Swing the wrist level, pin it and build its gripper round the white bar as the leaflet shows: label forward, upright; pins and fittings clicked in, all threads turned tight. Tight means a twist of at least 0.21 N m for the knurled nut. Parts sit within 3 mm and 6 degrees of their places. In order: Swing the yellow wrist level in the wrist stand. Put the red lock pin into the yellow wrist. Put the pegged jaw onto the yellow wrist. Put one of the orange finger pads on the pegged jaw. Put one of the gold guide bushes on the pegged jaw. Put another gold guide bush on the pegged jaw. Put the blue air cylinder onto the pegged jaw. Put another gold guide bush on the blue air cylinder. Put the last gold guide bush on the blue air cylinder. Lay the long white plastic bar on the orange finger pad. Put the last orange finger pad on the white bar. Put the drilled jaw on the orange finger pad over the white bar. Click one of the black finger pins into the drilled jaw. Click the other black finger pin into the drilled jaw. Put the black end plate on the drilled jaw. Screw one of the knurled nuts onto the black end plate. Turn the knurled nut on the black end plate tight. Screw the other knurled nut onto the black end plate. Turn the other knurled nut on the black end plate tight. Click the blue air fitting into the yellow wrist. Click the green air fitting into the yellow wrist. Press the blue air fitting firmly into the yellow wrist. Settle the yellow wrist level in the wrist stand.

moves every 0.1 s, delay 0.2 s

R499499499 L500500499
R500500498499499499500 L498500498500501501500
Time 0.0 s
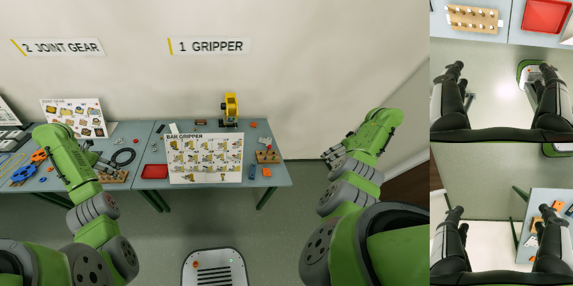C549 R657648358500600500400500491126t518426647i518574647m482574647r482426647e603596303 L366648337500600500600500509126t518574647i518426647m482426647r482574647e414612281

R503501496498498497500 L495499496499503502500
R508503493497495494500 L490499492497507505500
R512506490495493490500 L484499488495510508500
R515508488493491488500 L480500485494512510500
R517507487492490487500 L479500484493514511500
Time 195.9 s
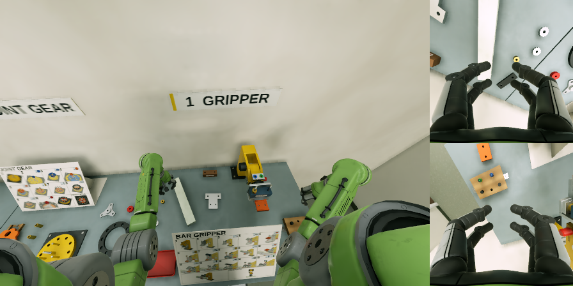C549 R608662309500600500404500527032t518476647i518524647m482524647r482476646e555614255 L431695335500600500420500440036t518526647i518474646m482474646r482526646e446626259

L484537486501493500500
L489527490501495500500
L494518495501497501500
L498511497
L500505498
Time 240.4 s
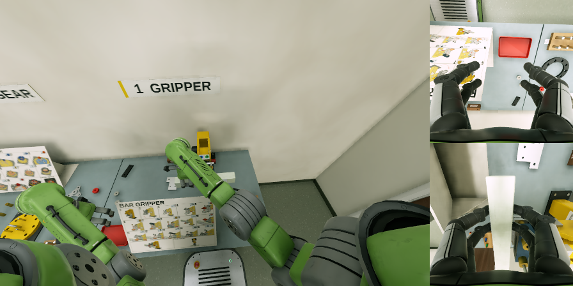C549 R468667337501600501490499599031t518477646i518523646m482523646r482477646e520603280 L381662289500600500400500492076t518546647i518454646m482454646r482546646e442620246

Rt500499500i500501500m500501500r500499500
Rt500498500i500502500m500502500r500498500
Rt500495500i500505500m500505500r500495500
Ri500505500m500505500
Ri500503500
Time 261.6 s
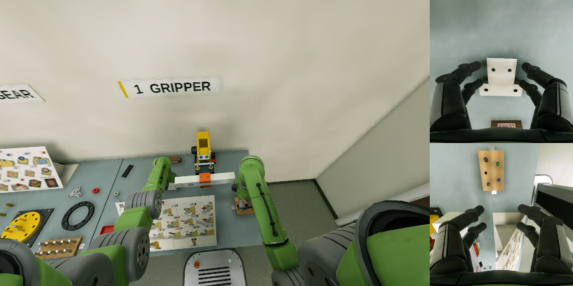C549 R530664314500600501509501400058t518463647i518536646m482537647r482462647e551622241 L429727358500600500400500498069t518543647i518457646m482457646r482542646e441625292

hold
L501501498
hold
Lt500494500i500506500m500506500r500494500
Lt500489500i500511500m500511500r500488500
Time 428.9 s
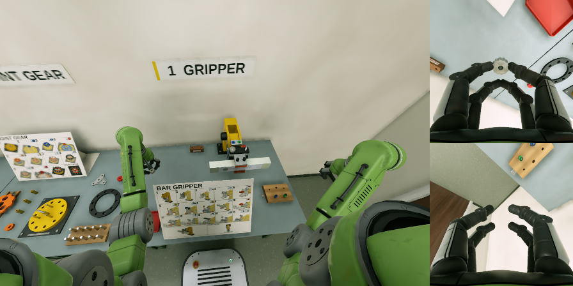C549 R623635324524594524429500571024t519480647i518520647m482520647r482480646e559610259 L418657350495600507426501433022t519517645i518479646m482495646r482504646e441619275

L541462504499490499500
L545465505500490499500
L548471505500490499500t500469483
L550475505500490500500
L551480505500490500500e519481510
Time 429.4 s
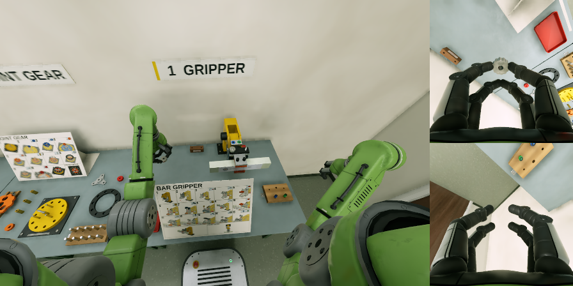C549 R623635324524594524429500571024t519480647i518520647m482520647r482480646e559610259 L439636353494600507439501421022t519517645i518479646m482495646r482504646e447603277

L553485506501490499500
L553491506501490499500
L554494505500491499500
L554496505500491499500
L554498505501491499500
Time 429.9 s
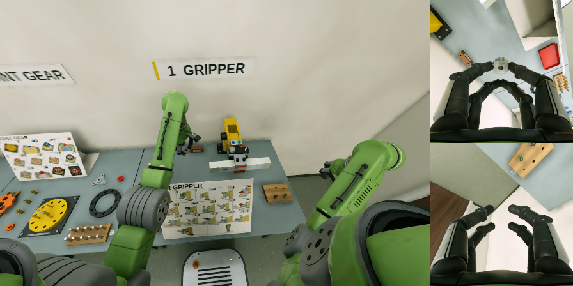C549 R623635324524594524429500571024t519480647i518520647m482520647r482480646e559610259 L467627356492600506455502411022t519517645i518479646m482495646r482504646e458593282

L554499506501491499500
L555499506501492499500e527492515
L554499505502492499500e529493515
L554500505502491499500e530492514
Re500499501 L554499506501491499500e532494517
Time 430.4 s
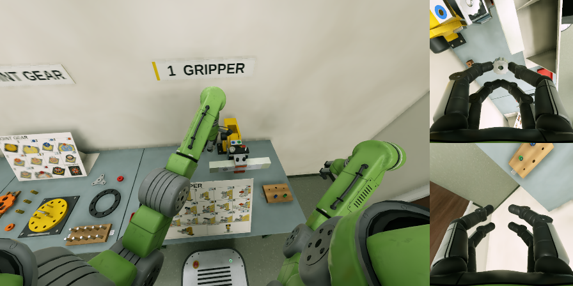C549 R623635323524594524429500571024t519480647i518520647m482520647r482480646e559610259 L496626360492600504470502405022t519517645i518479646m482495646r482504646e471585289

L553499506501491499500e533493518
L550499506502492499500e532489515
Re501500501 L545500505502493499500e529490513
L532500503501495499500i500546470e521495510
Re501500501 L517502501501497499500e512501506
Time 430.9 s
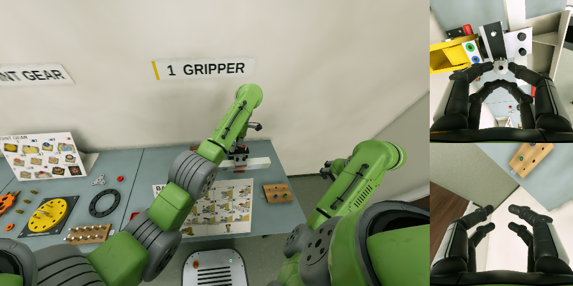C549 R622634323524594524429500571024t519480647i518520647m482520647r482480646e558610259 L527626363490599504487503401022t519517645i518479646m482495646r482504646e491578299

L506504500
L500505500
hold
L498501499501500499500
hold
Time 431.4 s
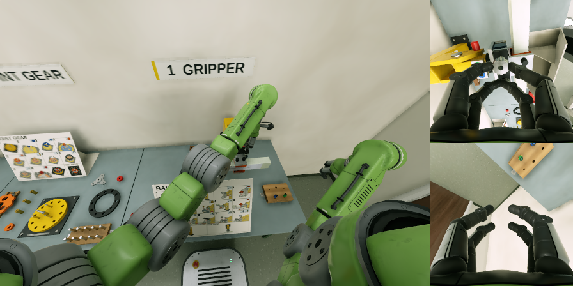C549 R622634323524594524429500571024t519480647i518520647m482520647r482480646e558610259 L535628364491599504491503400022t519517645i518479646m482495646r482504646e494578300

hold
hold
hold
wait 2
L498499498
L497498498
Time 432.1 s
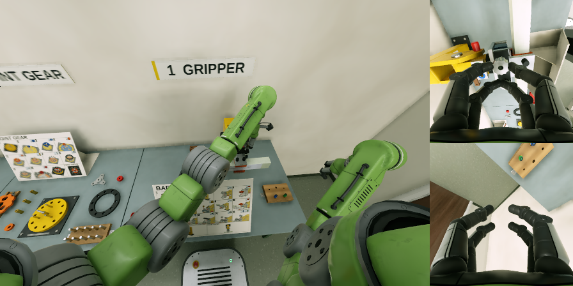C549 R622634323524594524429500571024t519480647i518520647m482520647r482480646e558610259 L534628364491600505491504400022t519517645i518479646m482495646r482504646e494579300

hold
L498499498
hold
hold
hold
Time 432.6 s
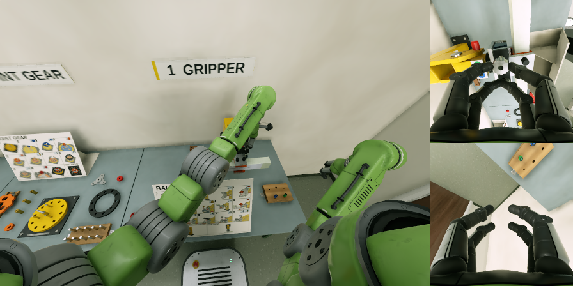C549 R622634323524594524429500571024t519480647i518520647m482520647r482480646e558610259 L534628364491600505491504400022t519517645i518479646m482495646r482504646e494580300

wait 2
L499501498
L500504498500500501500
L500505498
L499505499500500500500
L499507499
L499508499
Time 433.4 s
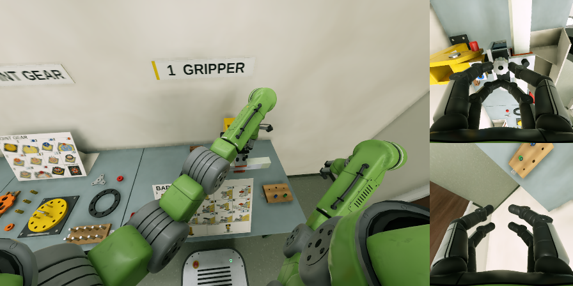C549 R622634323524594524429500571024t519480647i518520647m482520647r482480646e558610259 L534630364490599505491504400022t519517645i518479646m482495646r482504646e494580300

L499507498
L498505498
L498503498
hold
L499500498
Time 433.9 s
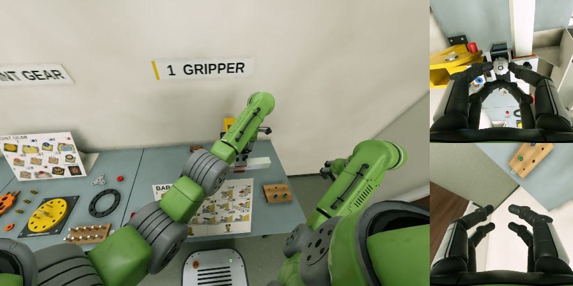C549 R622634323524594524429500571024t519480647i518520647m482520647r482480646e558610259 L534634364491599505491504400022t519517645i518479646m482495646r482504646e494583299

hold
hold
L499500500500513499500
L499499502499527499500
L500499504499541500500
L502499504499552501500
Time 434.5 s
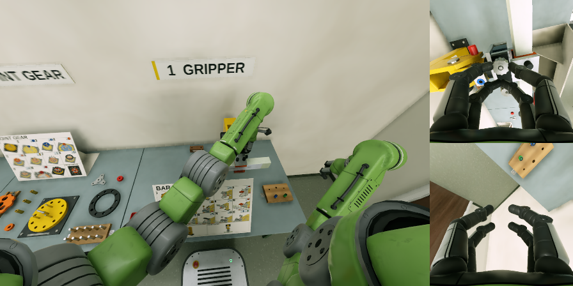C549 R622634323524594524429500571024t519480647i518520647m482520647r482480646e558610259 L534634365492600506479504402022t519517645i518479646m482495646r482504646e494584300

L503499504500556502500
L504499503500557502500
Re501499501 L505499501500557502500e502512503
L506499500500557502500
L506499499500557502500
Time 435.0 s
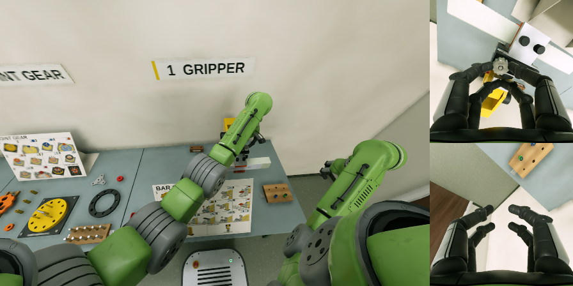C549 R622634323524594524429500571024t519480647i518520647m482520647r482480646e558610259 L536634368497599510408501461022t519517645i518479645m482495646r482504646e494588300

L506499497500558502500
L506499496500557502500
L505500494500557502500
L504500493500557502500
L503499492500557502500
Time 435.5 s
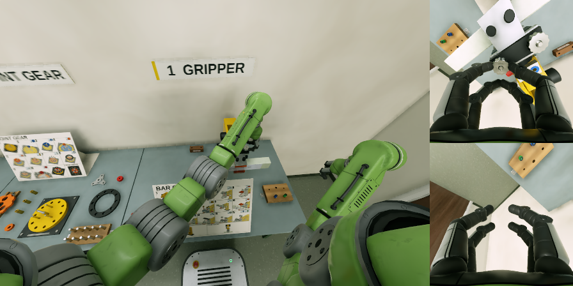C549 R622635323524594524429500571024t519480647i518520647m482520647r482480646e558610259 L540634367504600509420498560022t519517645i518480645m482495646r482504646e494592301

L501499491500557502500
L500500491500557502500
L498500491500557502500
L497499491500557502500
L495499492500557502500
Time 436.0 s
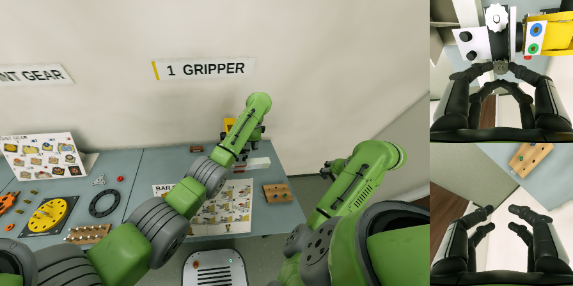C549 R622635323524594524429500571024t519480647i518520647m482520647r482480646e558610259 L542634364506600503512496599022t519517645i518480645m482495646r482504646e494594302

L494499492500557502500
L493499493500556502500
L492499495500555502500
L493499496500546502500
L494499497500534501500t499470484
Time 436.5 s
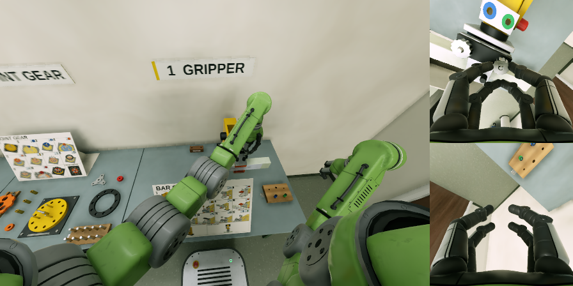C549 R622635323524594524429500571024t519480647i518520647m482520647r482480646e558610259 L540635360502600498592499539022t519518645i518480645m482495646r482504646e495594302

L496499498500519500500
L498499498499507500500t500476489i501537479m500536475r500464474
Lt501492497i500514495m500514493r500486493
Lt501500500i500500501m500500501r500501500
L499500498t500501500i500499500m500499500
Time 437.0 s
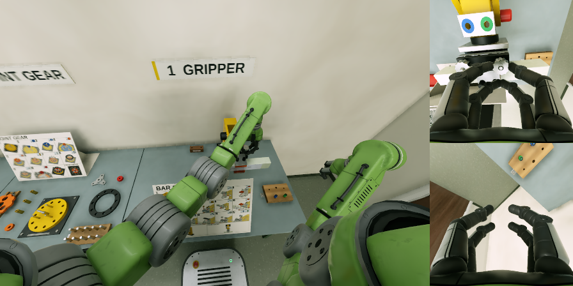C549 R622635323524594524429500571024t519480647i518520647m482520647r482480646e558610259 L539635360500600496600500497023t518518646i518480645m482494646r482504646e495595302

Lt500501500i500499500m500499500r500501500
Lt500502499i500499499m500498499r500501499
Lt500506500i500495500m500494499r500506499
Lt500510501i500489501m500484500r500516500
Lt500508501i500491501m500483501r500519501
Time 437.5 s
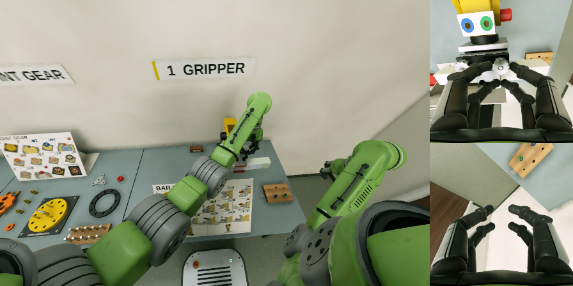C549 R622635323524594524429500571024t519480647i518520647m482520647r482480646e558610259 L539635360500600496600500498029t519521645i518476646m482491647r482507646e495594302

Lt500503500i500496500m500487500
L499498498501498500500t500499500i500502500
L500495498501487500500t500497500i500504500
Re501499501 L501492498500473499500i500505500m500499500e501499501
L503490499500458498500
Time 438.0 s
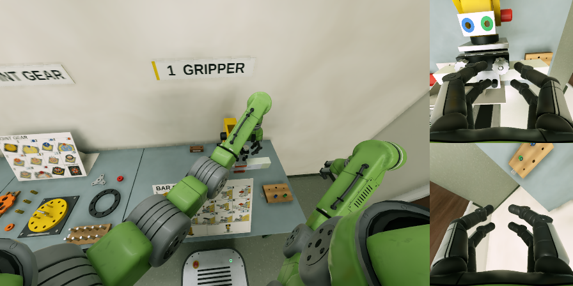C549 R622635323524594524429500571024t519480647i518520647m482520647r482480646e558610259 L539635360500600497600500501044t519529646i518469647m482474646r482526647e495595302

L505490501500447498500
L505494502500442498500
L505497504500441498500
L503499505500441498500
L501499506501442498500
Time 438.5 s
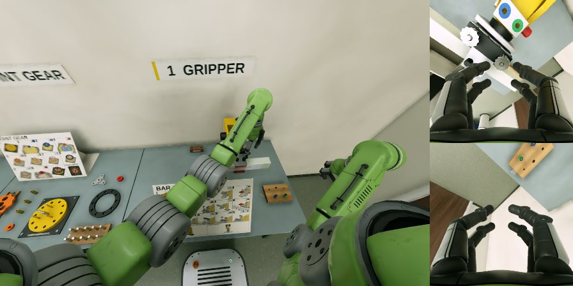C549 R622635323524594524429500571024t519480647i518520647m482520647r482480646e558610259 L542631361505600499564498577038t519527646i518473647m482473646r482527647e495593302

L499499507501442498500
L498498507500441498500
L496498506500441498500e500497500
L495499505501441498500e500500500
L493499504501442498500
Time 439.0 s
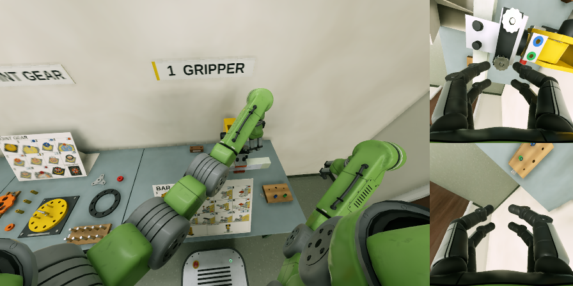C549 R622635323524594524429500571024t519480647i518520647m482520647r482480646e558610259 L542631366506600506461497592038t519527646i518473647m482473646r482527647e495590302

L492498503500442498500
L491499502500441498500
L491499500501441498500
L490499498501441498500
L491499496500442498500
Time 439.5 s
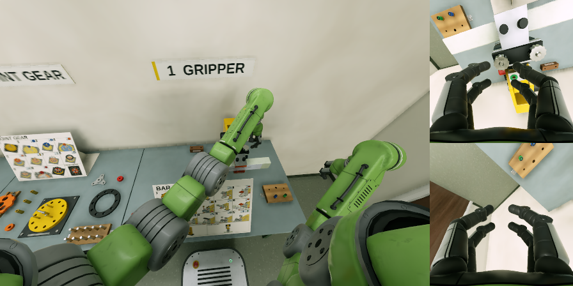C549 R622635323524594524429500571024t519480647i518520647m482520647r482480646e558610259 L539631368500600510400499509038t519527646i518473647m482473646r482527647e494588302

L492499495500442498500e499491500
L493499493500441498500
L494499492500441498500
L495499491501441498500
L497500490501441498500e499492499
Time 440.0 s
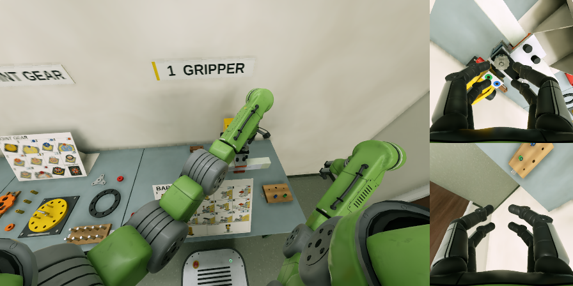C549 R622635323524594524429500571024t519480647i518520647m482520647r482480646e558610259 L535631366494600507445502417038t519527646i518473647m482473646r482527647e494584300

L499500489500441498500e500499499
L500499490500441498500e501500501
L502499492500441498500e501499501
L504503493500441498500e501500501
L505507493500443498500
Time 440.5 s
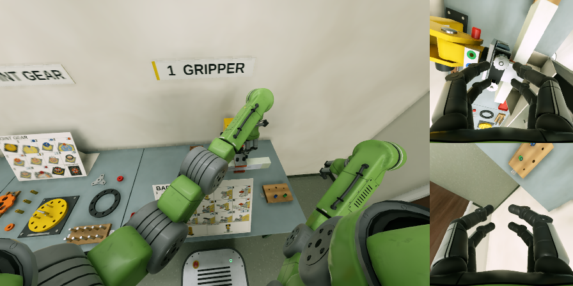C549 R622635323524594524429500571024t519480647i518520647m482520647r482480646e558610259 L534631362494600500548503412038t519527646i518473647m482473646r482527647e493580300

Re501499501 L504508495500452498500e500504500
L503507497501464499500e500506500
L501505498500480499500e500504501
hold
L499499498500499500500
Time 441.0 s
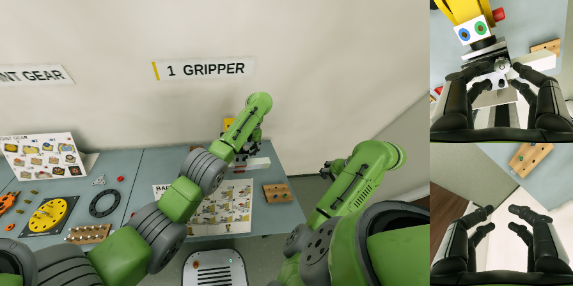C549 R622635323524594524429500571024t519480647i518520647m482520647r482480646e558610259 L537635360498600497598501478038t519527646i518473647m482473646r482527647e493581300

hold
hold
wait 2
Lt500498500i500503500m500502500r500496499
Lt500496500i500505500m500505500r500494499
Lt500496500i500505500r500494500
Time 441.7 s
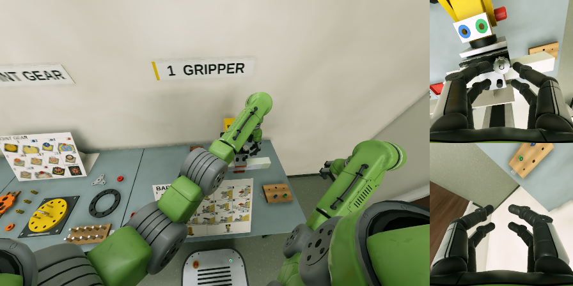C549 R622635323524594524429500571024t519480647i518520647m482520647r482480646e558610259 L537635360498600497598501481038t519527646i518473647m482473646r482527647e493581300

Lt500496500i500505500m500505500r500495500
Lt500496500i500505500m500505500r500495500
Lt500501500i500501500m500505500r500495500
Lt500501500m500505500r500495500
Li500500499m500505500r500495500
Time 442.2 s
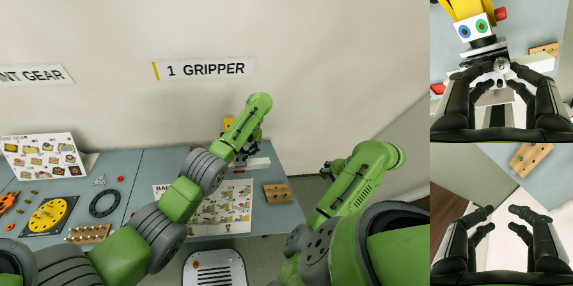C549 R622635323524594524429500571024t519480647i518520647m482520647r482480646e558610259 L537635360498600497598501481027t519522647i518478647m482480646r482518646e493581300

Lm500505500r500495500
Lm500505500r500495500
Lm500505500r500495500
Lm500505500r500495500
Li500499500m500505500r500495500
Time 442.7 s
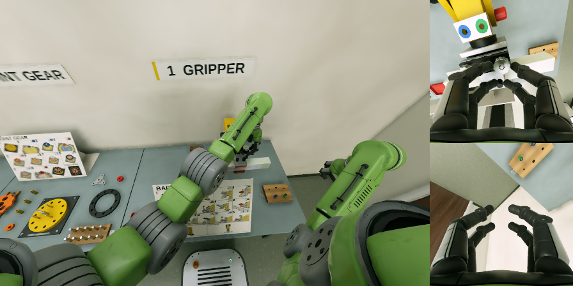C549 R622635323524594524429500571024t519480647i518520647m482520647r482480646e558610259 L537635360498600497598501481029t519523646i518478646m482488647r482511647e493581300

Lm500505500r500495500
Lm500503500r500499500
Lt500486495i500520493m500518490r500482490
Lt500498500i500502500m500503499r500497499
Lt500496499i500506499m500508497r500492497
Lt500482493i500525490m500526485r500474485
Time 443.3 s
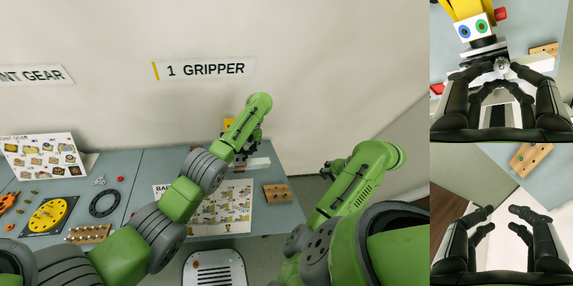C549 R622635323524594524429500571024t519480647i518520647m482520647r482480646e558610259 L537635360498600497598501481026t519521646i518479646m482494646r482506646e493581300

Lt500470484i500541476m500540469r500460468
L499499499500502500500t500467481i500545471m500544463r500456462
L497499499500513500500t500467482
L495499500501527501500
L493498502501542501500
L493498503500553501500r500457463
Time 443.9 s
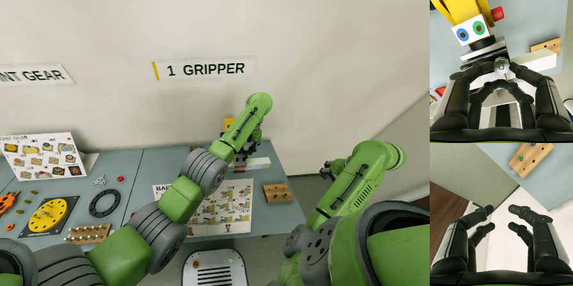C549 R622635323524594524429500571024t519480647i518520647m482520647r482480646e558610259 L537635360497600497595501468023t519519645i518481645m482495646r482504646e493582300

Re501500501 L494498505500558502500e502513504
L495498506500559502500e503514504
Re502503502 L497498507500559502500e502512503
Re501500501 L499498507500559502500e502510503
Re500497500 L501498507500559502500e502510503
